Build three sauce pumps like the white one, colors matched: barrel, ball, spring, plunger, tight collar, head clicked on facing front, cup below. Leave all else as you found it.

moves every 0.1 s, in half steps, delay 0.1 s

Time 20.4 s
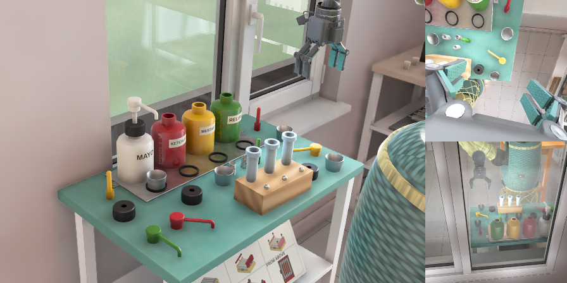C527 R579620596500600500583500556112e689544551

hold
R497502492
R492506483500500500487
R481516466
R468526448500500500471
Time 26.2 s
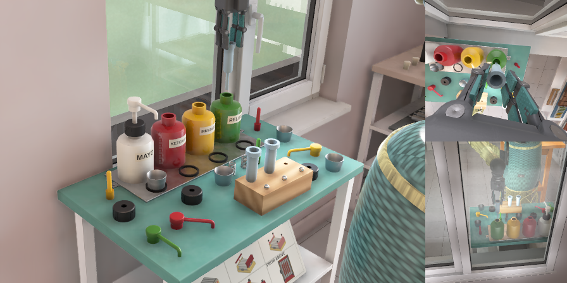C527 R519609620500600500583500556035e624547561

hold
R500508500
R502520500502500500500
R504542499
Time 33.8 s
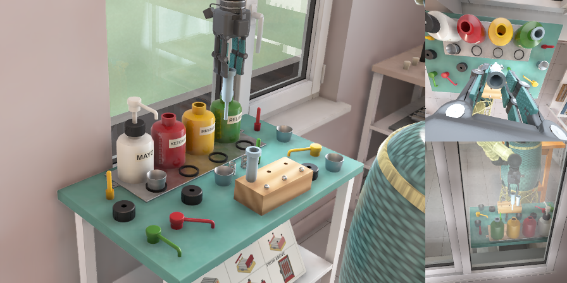C527 R516613582500600499583500556035e632535552

R430476574e423530511
R437486567e429532510
R455496551e446528506
R472502532e468518502
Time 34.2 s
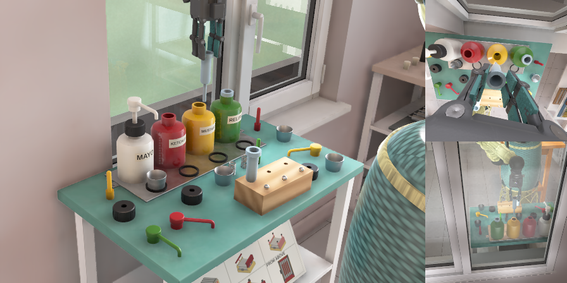C527 R502609598500600499583500556035e616542555

Re488508502
hold
hold
R500498500
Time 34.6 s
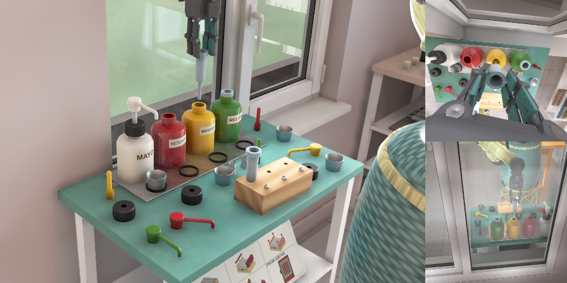C527 R499609600500600500583500556035e611544555

R498502500
R500514500502500500500
R502530498
R504552497
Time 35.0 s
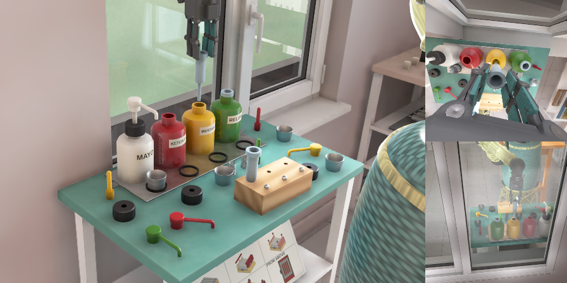C527 R499611600500600501583500556035e611544555

R504566499
R502564500e502520518
R500552498e502520516
R500544498
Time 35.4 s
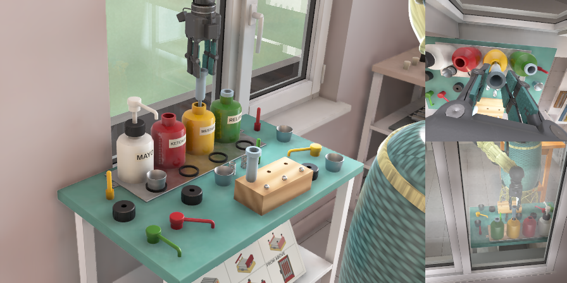C527 R500624600500600501583499556035e612547558

R500544500
R500556500
R500568500
R500562500e496524517
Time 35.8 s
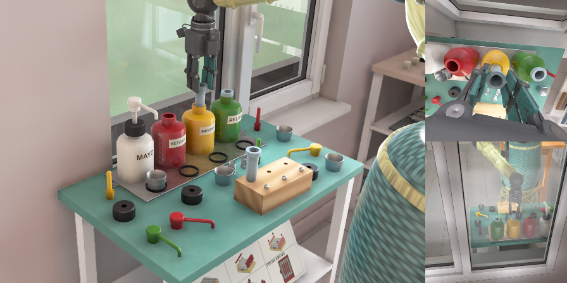C527 R500636600500600501583500556035e611550560

R500544500
R500530500
R500518500
hold
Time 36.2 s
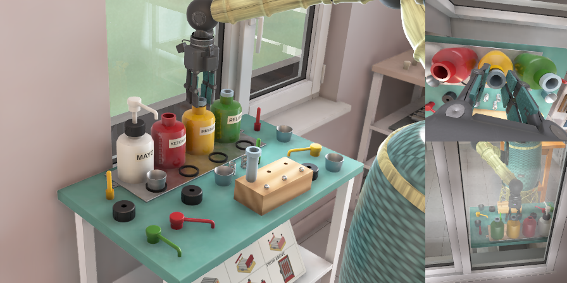C527 R500645600500600501583500556035e610554563

hold
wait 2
R502500500500500500517
hold
hold
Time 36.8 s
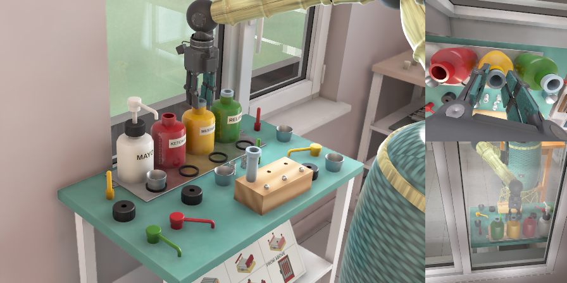C527 R500645600500600501583500556035e610554563

hold
R498496498
R498486498
R501478496
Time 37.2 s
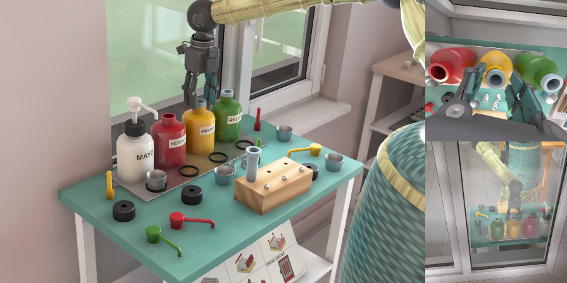C527 R500645600500600501583500556052e610554563

R511476480
R520478459
R534480437e542464486
R542480421500500500503e552460483
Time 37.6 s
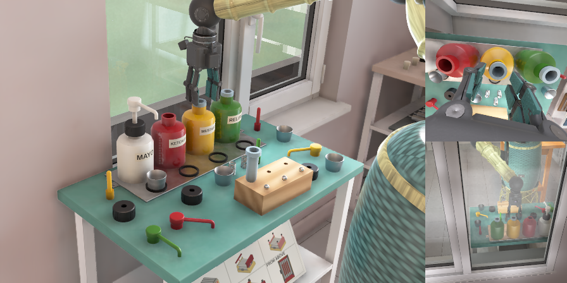C527 R502641596500600501583500556052e613550561

R546486413e552456479
R546490409e549458477
R546494407e545460476
R548498408e543464476
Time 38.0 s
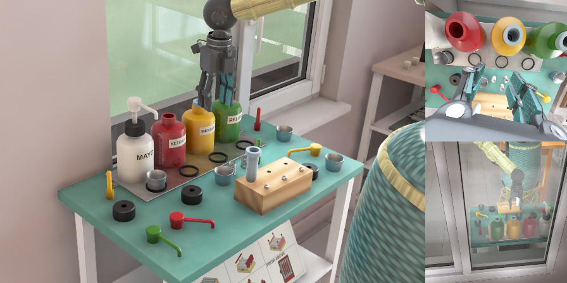C527 R511638578499600501583500556055e624541556

R548500410e541466476
R546502409498500498503e537470475
R546506409e535470475
R546508411e531472475
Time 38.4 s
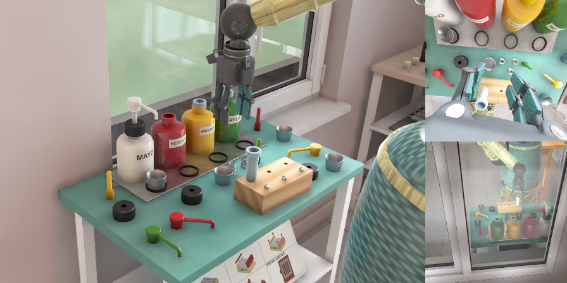C527 R521638559500600501583500556058e633533550

R543510417e527476476
R536512426e521480479
R527510448e514486486
R516504469e507492493
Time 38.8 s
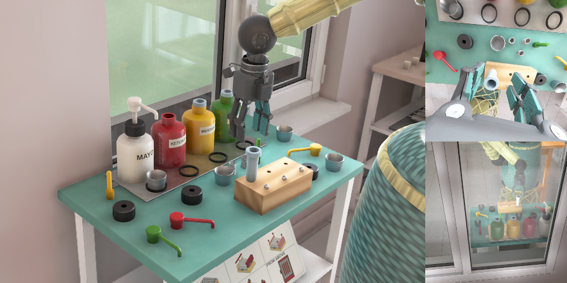C527 R531640542500600501583499556058e638528545

R506504485e504498499
hold
R500500500500500500500
hold
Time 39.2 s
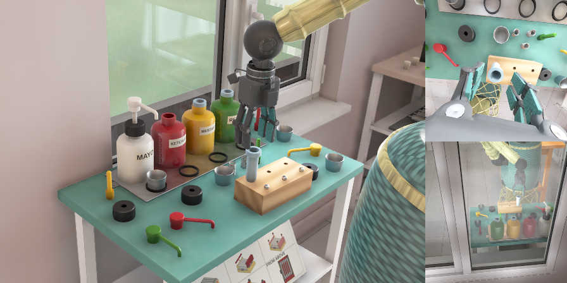C527 R533641538500600501583500556058e639526544

R500502500500500500494
R500510498
R499518496
R499526496
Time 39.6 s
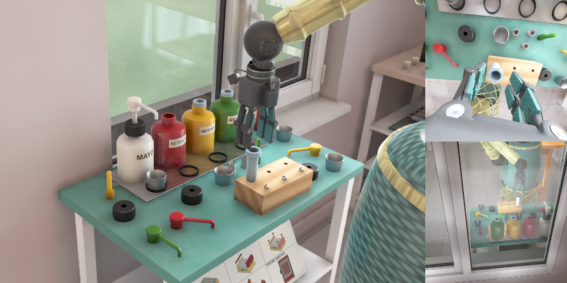C527 R533641538500600501583500556052e639526544

R500530498498500500500
R500526500
R500516502
R500506500
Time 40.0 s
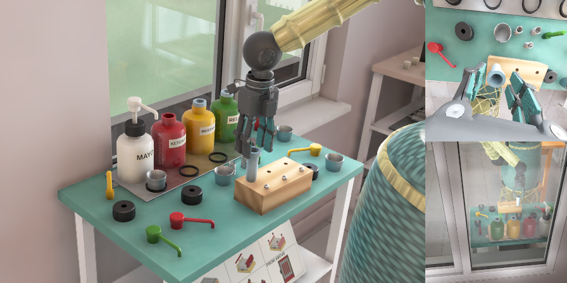C527 R533647537500600500583500556052e636528545

hold
hold
R500500500500500500479
hold
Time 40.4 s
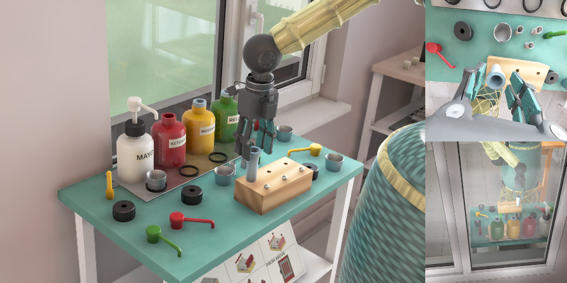C527 R533648537500600500583500556052e636528545

hold
hold
R500496500e505502503
R500484500e510500501
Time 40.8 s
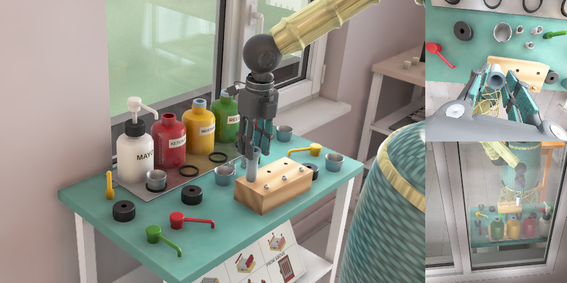C527 R533648537500600500583500556035e636528545

R500468500e515494494
R500444498e525486488
R498430498e526484486
R494440503e518490487
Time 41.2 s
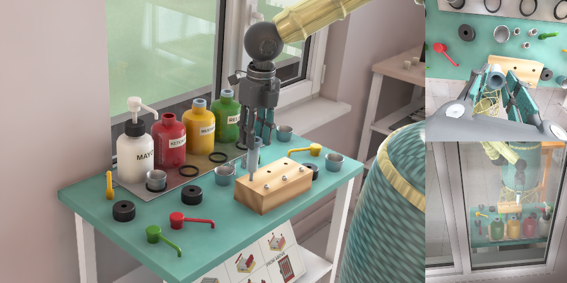C527 R533639537500600500583500556035e639527544

R484456512e503496494
R462464530e482504502
R442464545e463510509
R429462554e449512511
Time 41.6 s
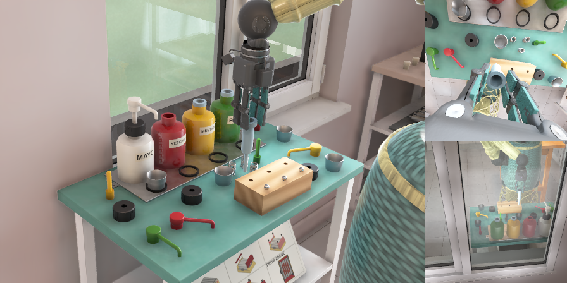C527 R527629542500600500583500556035e640526543

R424456561502500500500e445514510
R422454563e441516508
R420456564e436518507
R418456564e434518505
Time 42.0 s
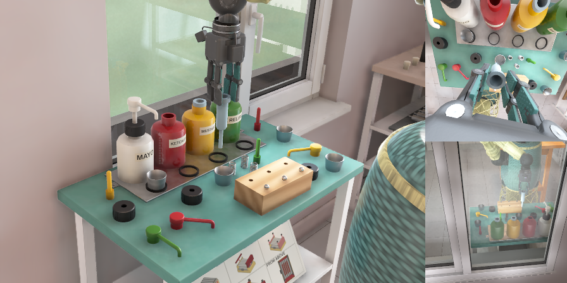C527 R511620555501600500583500556035e628529545

R418458564e430522504
R418462564e426528502
R418468564e422532503
R420476564e422536503
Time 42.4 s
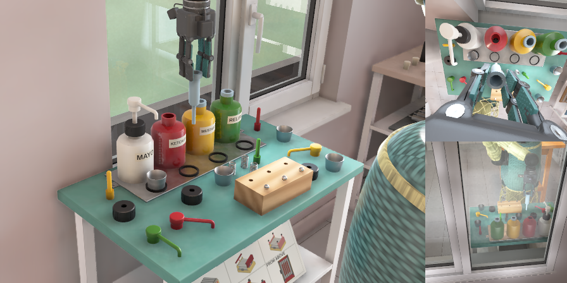C527 R494611569501600499583500556035e613534546

R427486557e426538502
R447496542
R467502525
R487500510
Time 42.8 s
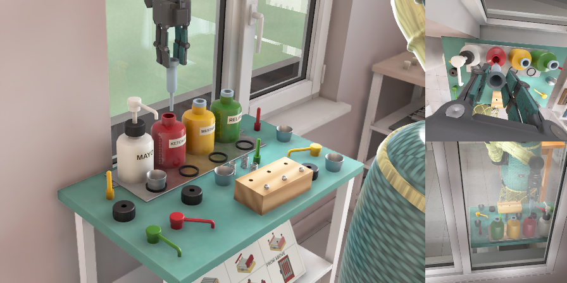C527 R480609579501600499583500556034e597542547

hold
hold
R500500500
R500504500
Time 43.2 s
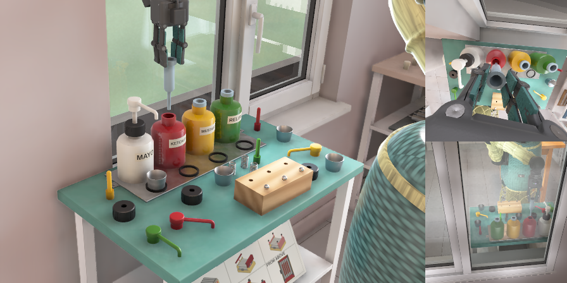C527 R480609580500600500583500556034e595543547

R500514498
R502530498
R502552498
R502568498e504518518
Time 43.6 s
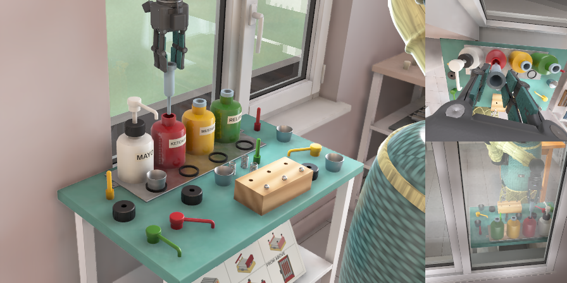C527 R480614580500600500583500556034e595544547

R502564500e502520518
R502552500e502516514
R500544500
R500546498
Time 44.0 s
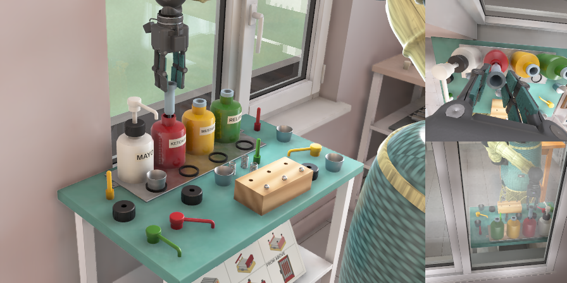C527 R480627580500600500583500556034e595547551

R500558500
R500568500
R500560500e494522513
R500546500e498520512
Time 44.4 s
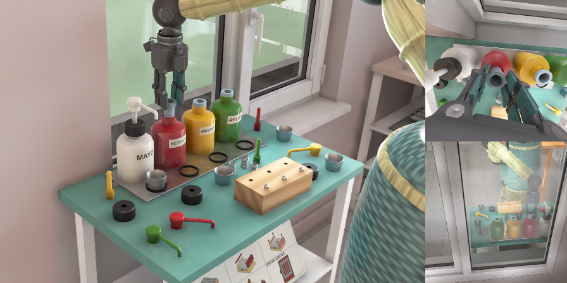C527 R480639580500600500583500556035e594551553

R500530500
R500518498
R500508498
hold
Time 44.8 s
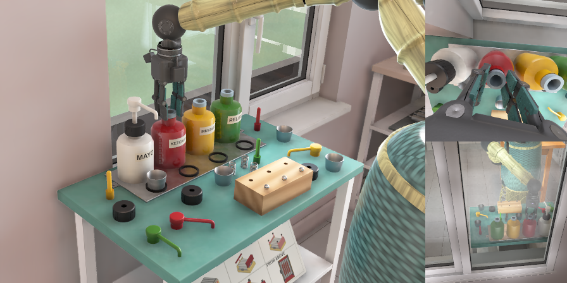C527 R480646580500600500583500556035e593554554

hold
R500500500500500502517
hold
R500500500500500500500
hold
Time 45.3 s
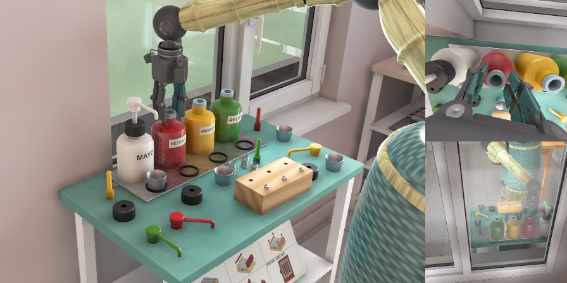C527 R480646580499600500583500556052e593554555

R500496498
R502486498
R505476495
R522470481
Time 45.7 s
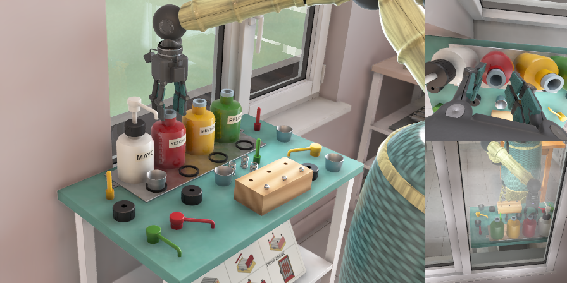C527 R480645580500600500583500556052e593553554

R541470464500500500497
R565480446e564454495
R580494436500500500495e574454496
R585512432e574458494
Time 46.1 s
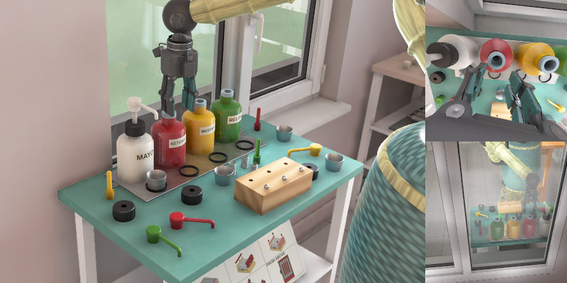C527 R488639573499600501583500556049e602545553

R585524430500500498495e566466493
R583534432
R582540434498500498496
R582542434e550478493
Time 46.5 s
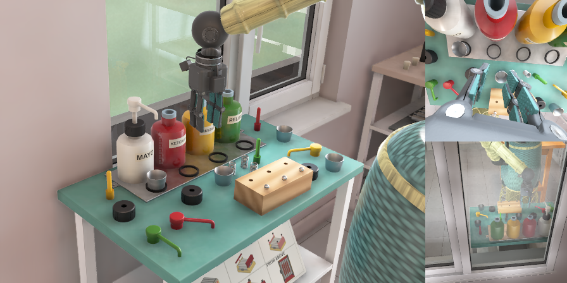C527 R506644558499600501583500556039e617537551

R579542432e548482493
R579542432e543482490
R580540434e539480487
R578536437e534480485
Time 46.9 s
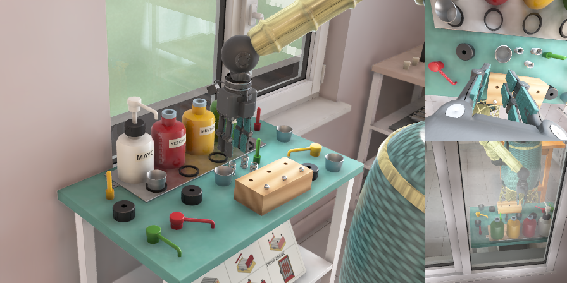C527 R523653544499600501583500556034e627532548

R569530444e528482486
R549522459
R529514476
R512506488
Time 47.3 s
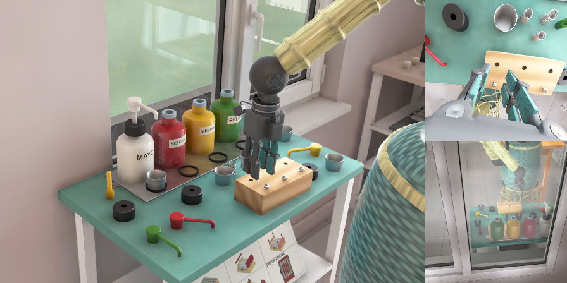C527 R538659533499600501583500556034e633528545

hold
hold
hold
R500508500500500500490
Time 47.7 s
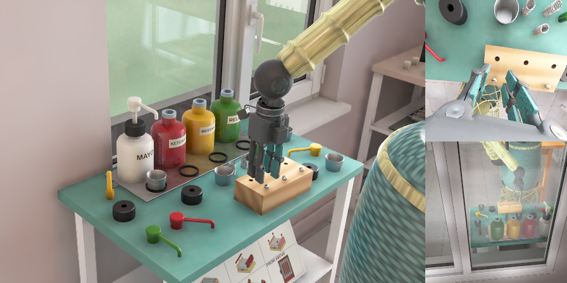C527 R539660531500600501583500556034e633528544

R500516500
R500524500
R500526500
R502522500e490512512
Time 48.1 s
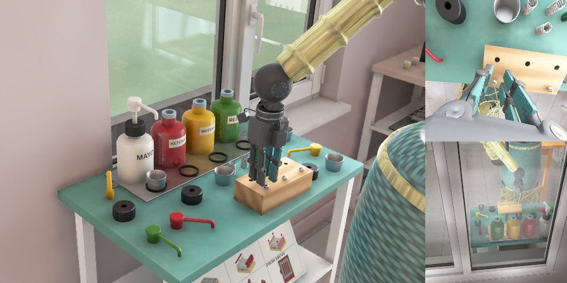C527 R539663531500600501583500556024e631528545

R500514500e495510511
R500506500e497504505
Re498500500
hold
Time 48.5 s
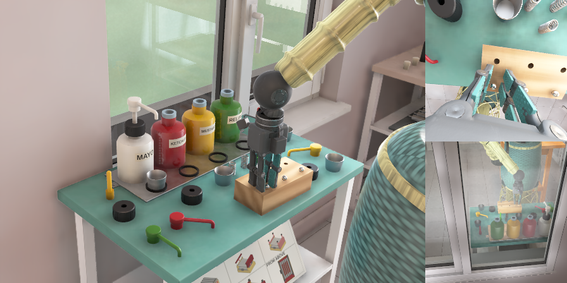C527 R540667531500600500583500556024e629530546

R500500500498500500486
hold
hold
R500500500500500500497
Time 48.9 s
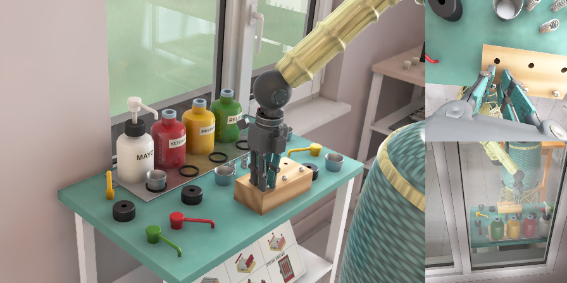C527 R540667531500600500583500556012e630530547

R500498500
R500488500
R496478501
R482476513
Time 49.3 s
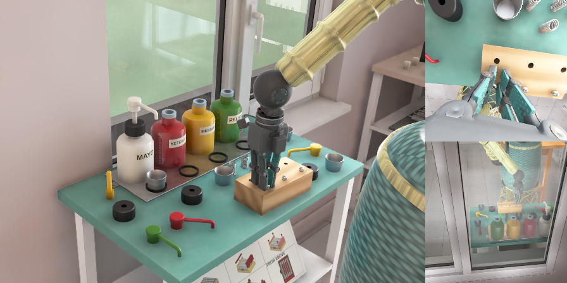C527 R540666531500600500583501556012e630530547

R466478529
R448474546
R433466556e476518514
R427460559502500500500e472520516
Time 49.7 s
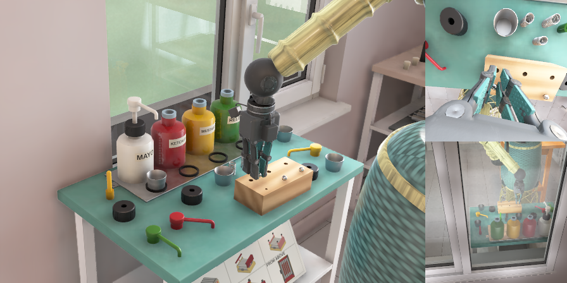C527 R533661537500600499583501556012e629531548

R426458561e469520512
R428456561e465518509
R428456561e463518509
R426458561e459520508
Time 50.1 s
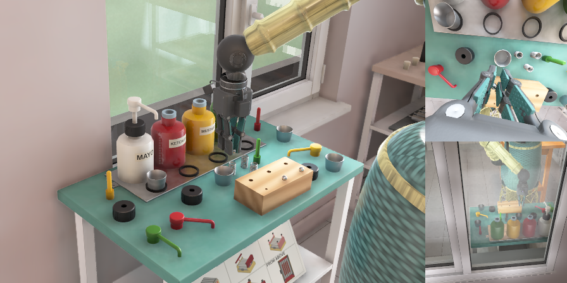C527 R517651550500600500583500556012e623535550

R426460561e454522506
R426460561e450524505
R426462563e446526506
R424468563e440530504
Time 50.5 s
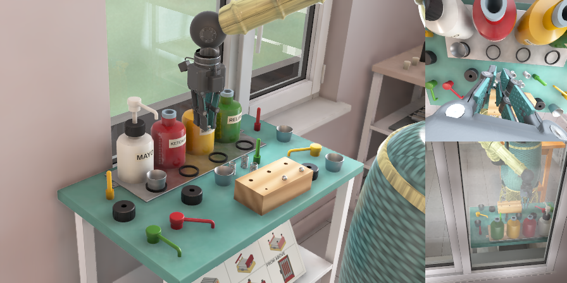C527 R501642563500600500583500556012e613540552

R422472563e436534503
R426480561e436538503
R435490554e438538503
R453498541
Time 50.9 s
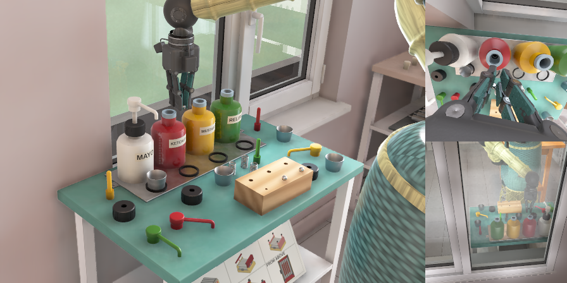C527 R485636577500600499583500556012e599548553

R469502525
R485500510
hold
R502500500
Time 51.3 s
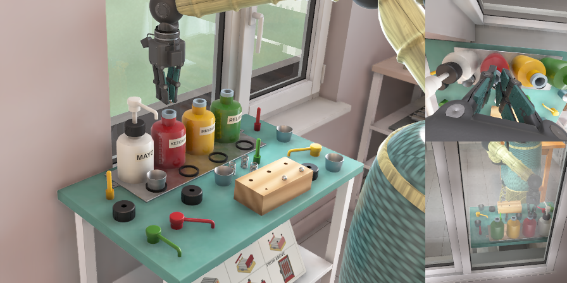C527 R478636583500600500583500556012e592553553

hold
hold
R500506500
R500514500
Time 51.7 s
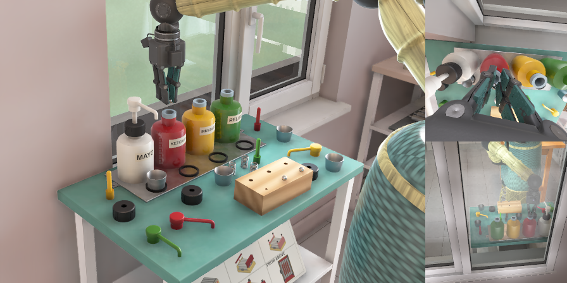C527 R478636583500600500583500556012e592552553

R502522500
R502526500
R500522500
R500514500
